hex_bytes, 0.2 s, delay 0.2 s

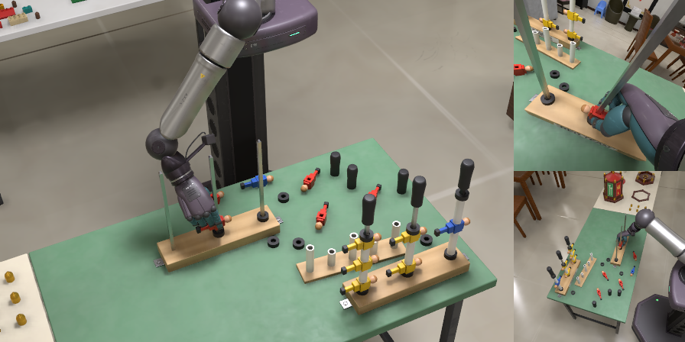R -154 1390 1326, 28 95 13, 40 0 -92, 7, tips 15 33 124, 16 64 125, 6 45 62, -10 42 56, -22 42 51. Base. Camera 1464, -3 68 73, 100 4 0

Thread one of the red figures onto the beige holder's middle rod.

7F8807803800800800D9A7FE7C08037FB841802800800800800800800800800800800800800
